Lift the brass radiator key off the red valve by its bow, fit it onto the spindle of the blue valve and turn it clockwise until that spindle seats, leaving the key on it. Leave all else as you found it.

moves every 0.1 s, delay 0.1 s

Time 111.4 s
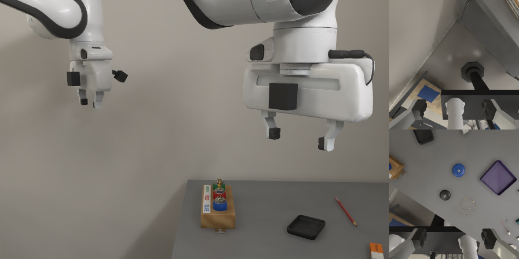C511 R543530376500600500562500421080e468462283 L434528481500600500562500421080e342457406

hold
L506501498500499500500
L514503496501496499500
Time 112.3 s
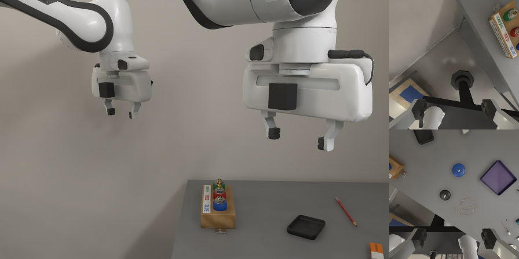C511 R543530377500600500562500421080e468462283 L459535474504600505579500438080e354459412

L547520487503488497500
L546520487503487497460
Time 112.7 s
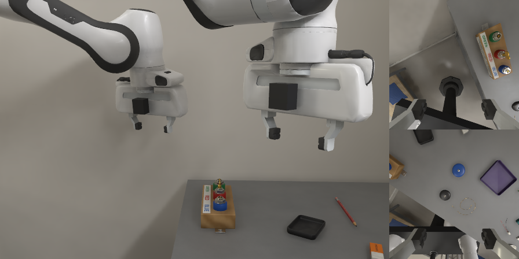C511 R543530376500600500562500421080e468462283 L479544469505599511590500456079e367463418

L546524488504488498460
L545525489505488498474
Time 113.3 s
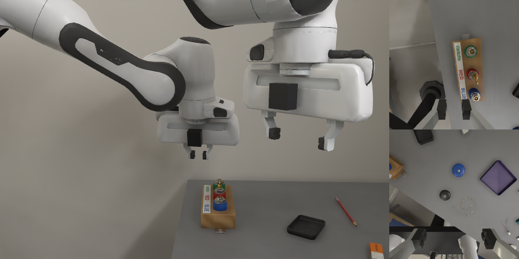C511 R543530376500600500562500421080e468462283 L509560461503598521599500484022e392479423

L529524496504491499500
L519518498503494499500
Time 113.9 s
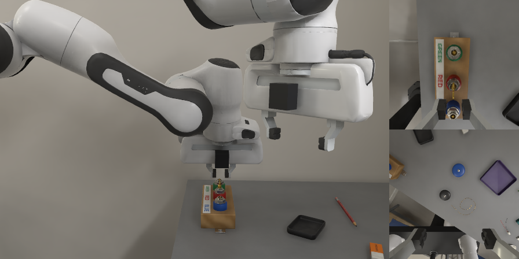C511 R543530376500600500562500421080e468462283 L520570460501597526600500497022e405493422

hold
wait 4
L499503502
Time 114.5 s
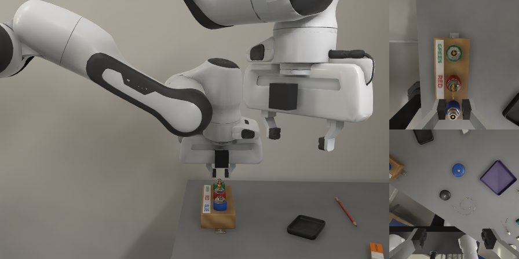C511 R543530376500600500562500421080e468462283 L520570460501597526600500496022e405493422

L499508504500501500500
L499511504
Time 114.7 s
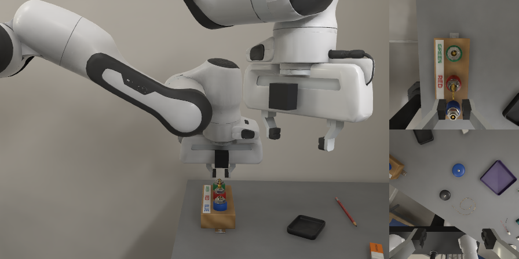C511 R543530376500600500562500421080e468462283 L520571460501597526600500496022e405493422

L500510503500501500500
L500507502
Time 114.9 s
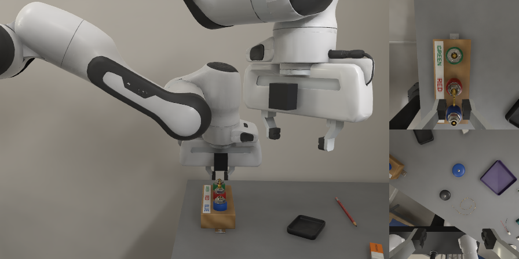C511 R543530377500600500562500421080e468462283 L520573461501597526600500496022e405494423

L500505502
hold
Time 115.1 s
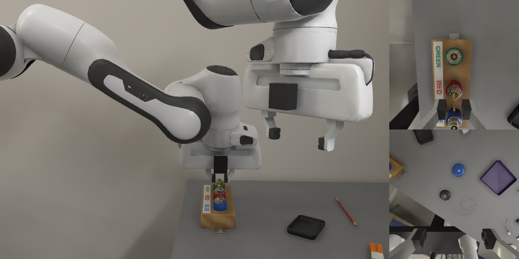C511 R543530376500600500562500421080e468462283 L520574461501597526600500495022e406494423

L500501500
L500500499500500500478
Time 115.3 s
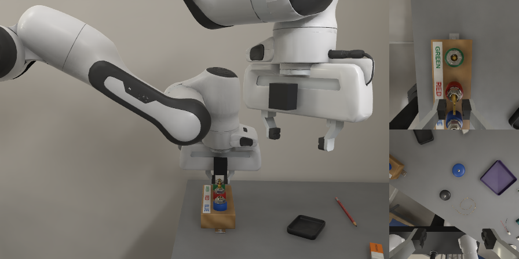C511 R543530376500600500562500421080e468462283 L520575462501597526600500495022e406495423

hold
hold
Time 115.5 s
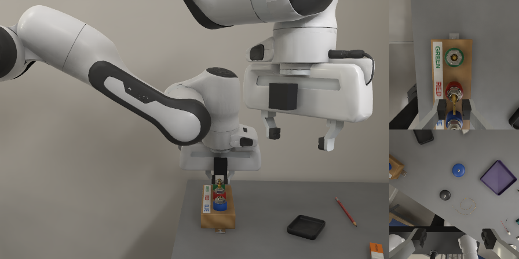C511 R543530376500600500562500421080e468462283 L520575462501597526600500495022e406495423

hold
hold
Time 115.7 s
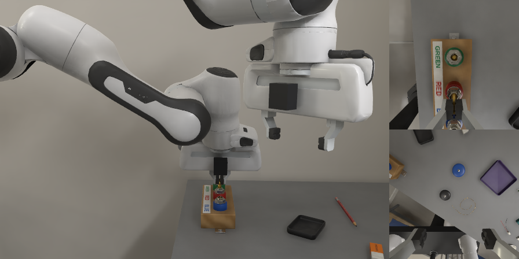C511 R543530376500600500562500421080e468462283 L520575462501597526600500495003e406495423

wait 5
L500499500
L500496500
L500492500
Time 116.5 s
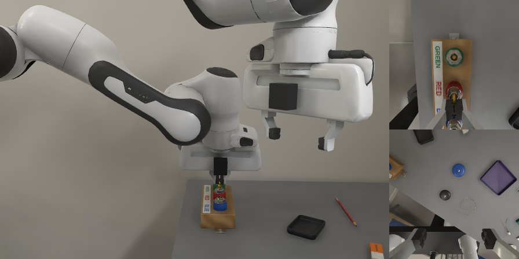C511 R543530376500600500562500421080e468462283 L520575462501597526600500495003e406495423

L500490498
L500490493500494500500
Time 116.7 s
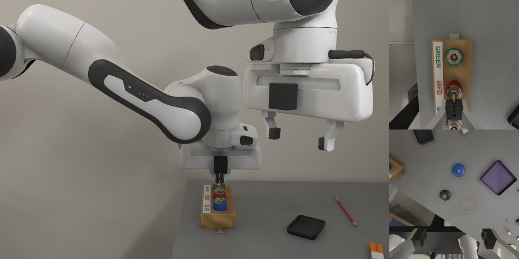C511 R543530376500600500562500421080e468462283 L520574462501597526600500495003e406494423

L499492485500487500500
L499494472500479500500
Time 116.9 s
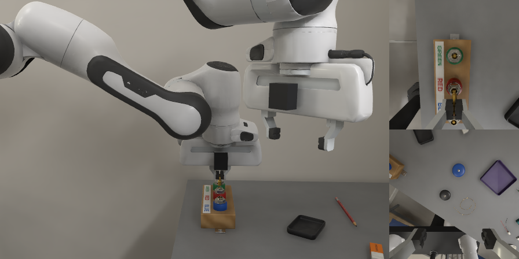C511 R543530376500600500562500421080e468462283 L520572460501597526600500499003e405494422

L498497464500473500500
L499501469500478501500
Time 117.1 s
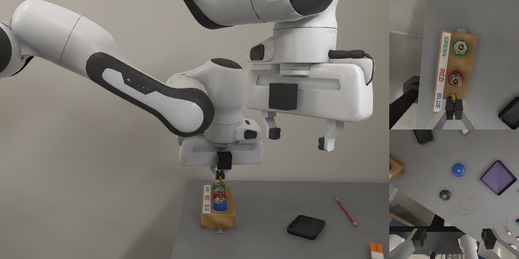C511 R543530376500600500562500421080e468462283 L519570455497597525599499515003e406493419

L499503482500486501500
L499502493500493501500
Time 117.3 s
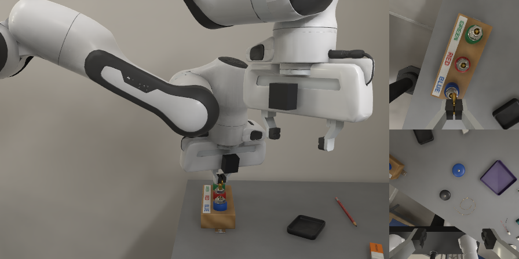C511 R543530376500600500562500421080e468462283 L519570447492597525595499533003e407494416

L500501496
hold
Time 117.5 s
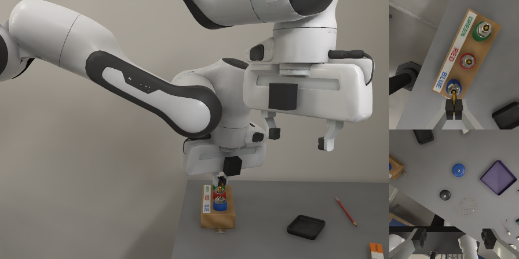C511 R543530376500600500562500421080e468462283 L519571445490597524592500539003e408495415

hold
hold
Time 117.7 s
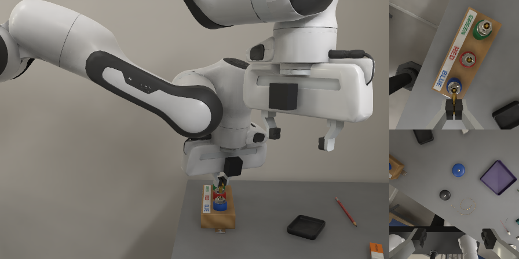C511 R543530376500600500562500421080e468462283 L519571445490597524592500538003e408495415

hold
L500504500
L500508500
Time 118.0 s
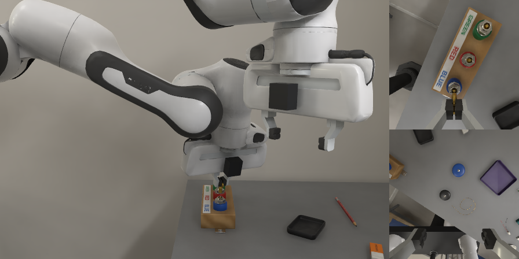C511 R543530376500600500562500421080e468462283 L519571445490597524592500538003e408495415

L500509500
L500505500
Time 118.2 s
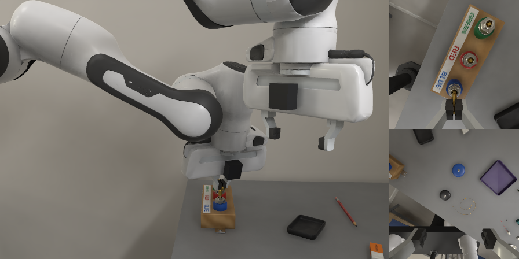C511 R543530377500600500562500421080e468462283 L519573445490597524592500538003e408496415

L500503500
L500504500
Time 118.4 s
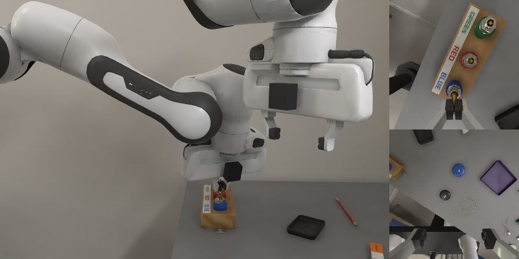C511 R543530376500600500562500421080e468462283 L519574445490597524592500538003e408496415

L500505500
L500504500
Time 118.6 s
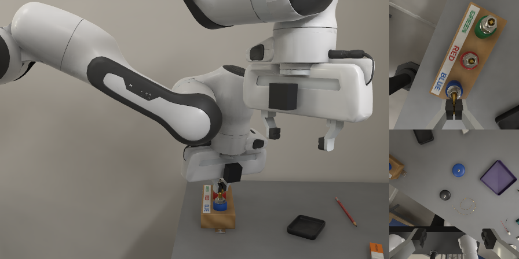C511 R543530376500600500562500421080e468462283 L519574445490597524592500538003e408496415

L500503500
hold
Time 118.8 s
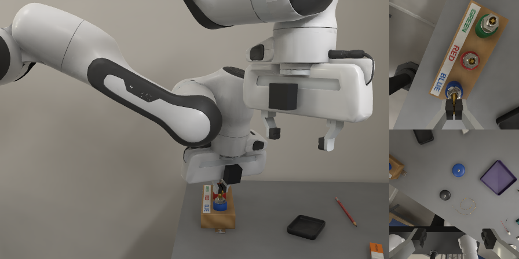C511 R543530376500600500562500421080e468462283 L519575445490597524592500538003e409496415

hold
L500501500500508500504
L500500500500519500500
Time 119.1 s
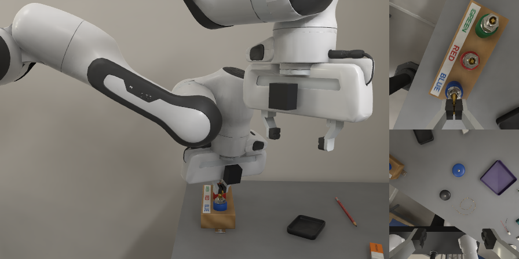C511 R543530376500600500562500421080e468462283 L519575445490597524592500538003e409496415

L500500500499532500500
L500500500500542500500
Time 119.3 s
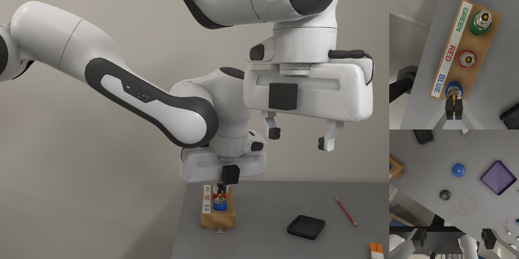C511 R543530376500600500562500421080e468462283 L519575445494597525597500525003e407494415

L500500500500546500500
L500500500500547500500
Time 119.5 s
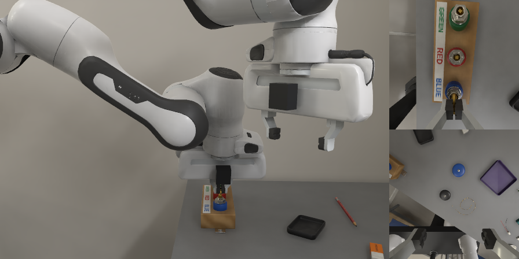C511 R543530376500600500562500421080e468462283 L519575445502597526600500492003e404491417

L500500500500547500500
L500500500500547500500
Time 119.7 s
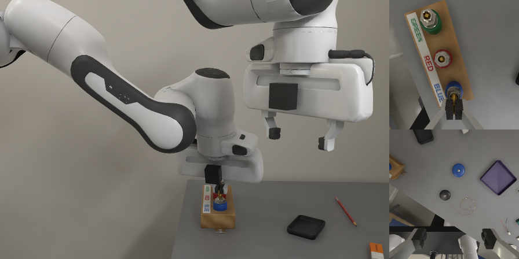C511 R543530376500600500562500421080e468462283 L519575445511597523590500457003e401487420

L500501500500547500500
L500501500500547500500e491500524
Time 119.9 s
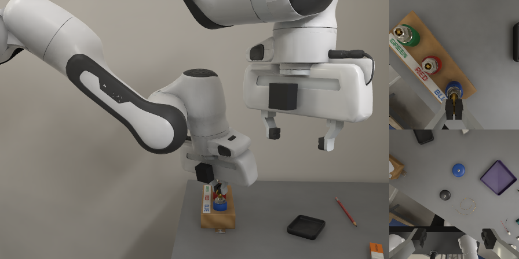C511 R543530376500600500562500421080e468462283 L519575445519597518568500427003e399486423

L500501500500547501500e492504526
L500501500500546501500e494507526
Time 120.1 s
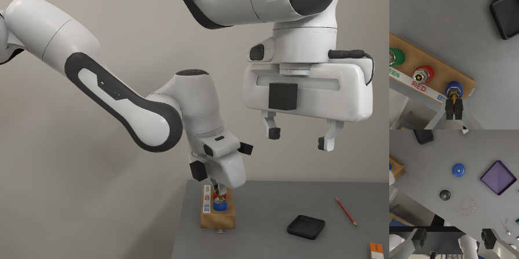C511 R543530376500600500562500421080e468462283 L519575445524597510537500407003e397485428

L500501500499546500500
L500501500499547500500
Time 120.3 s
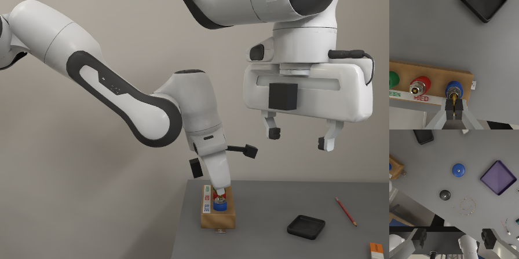C511 R543530376500600500562500421080e468462283 L519575445525597501502501400003e395487434

L500501500500547500500
L500500500500547500500
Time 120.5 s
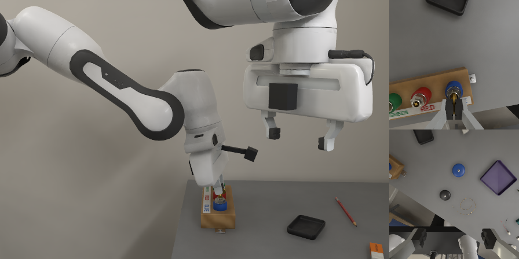C511 R543530377500600500562500421080e468462283 L519575445524597491465500406003e394490439

L501500500499547500500
L501500500499545500500
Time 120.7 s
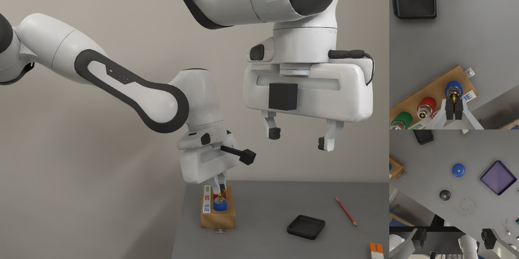C511 R543530376500600500562500421080e468462283 L519575445519597484434501425003e395493443

L501500500499538500500
L500500500499530500500
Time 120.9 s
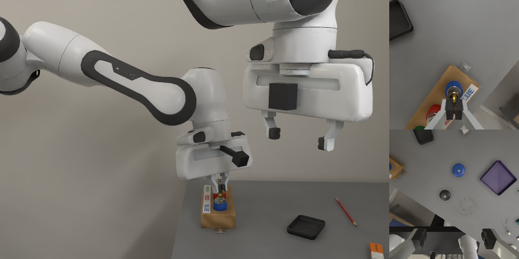C511 R543530377500600500562500421080e468462283 L519575445512597478412500453003e397498446

L500500500500520499500
L500500500500512499500
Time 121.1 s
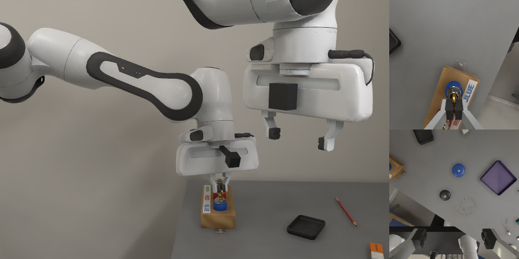C511 R543530377500600500562500421080e468462283 L519575445506597475403500475003e398502447

L500500500500507500504
hold
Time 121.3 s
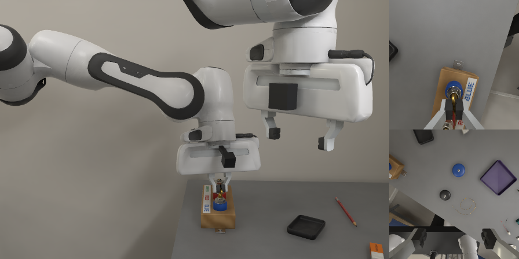C511 R543530376500600500562500421080e468462283 L519575445504597475401500484004e399503447

hold
hold
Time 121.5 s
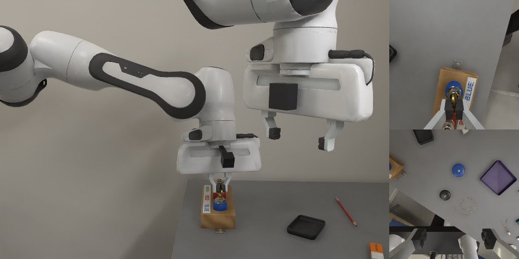C511 R543530376500600500562500421080e468462283 L519575445504597475401500486004e399503447

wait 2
L500501500500502500500
hold
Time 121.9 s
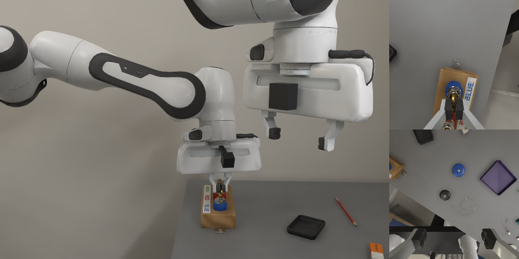C511 R543530376500600500562500421080e468462283 L519575445504597475401500486004e399503447

hold
L500501500500500500524
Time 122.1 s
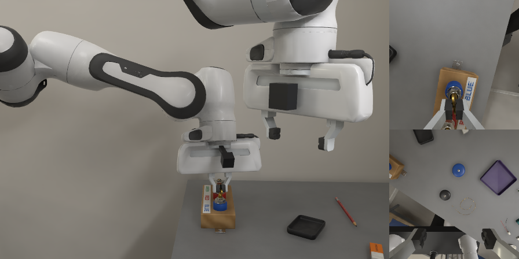C511 R543530376500600500562500421080e468462283 L519575445503597475401500487004e399503447

hold
hold
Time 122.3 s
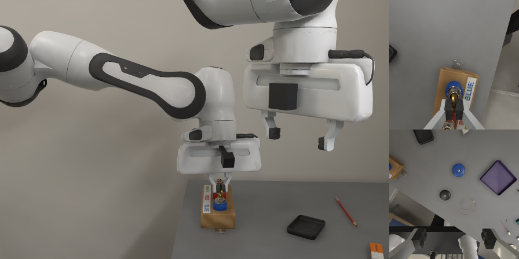C511 R543530376500600500562500421080e468462283 L519575445504597475401500486004e399503447

hold
hold
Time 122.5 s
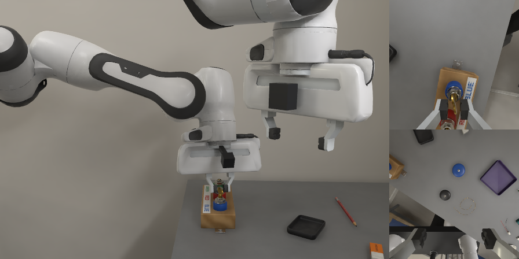C511 R543530376500600500562500421080e468462283 L519575445504597475401500486027e399503447

hold
L500497501
L500493502
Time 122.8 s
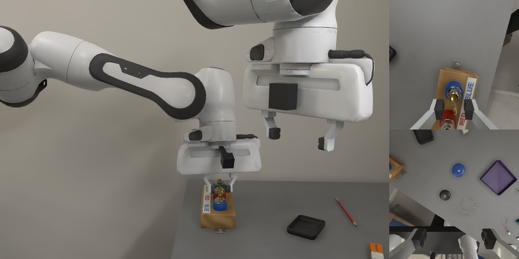C511 R543530376500600500562500421080e468462283 L519576445503597475401500487028e399503447

L500484503
L500475504
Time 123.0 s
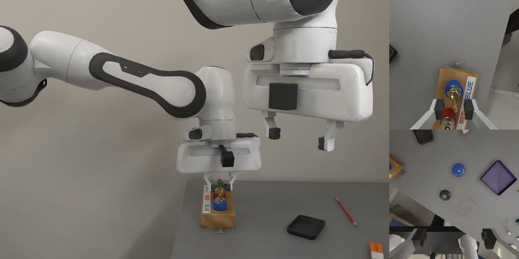C511 R543530376500600500562500421080e468462283 L519574445503597475401500487028e399503447

L500467505
L499462504
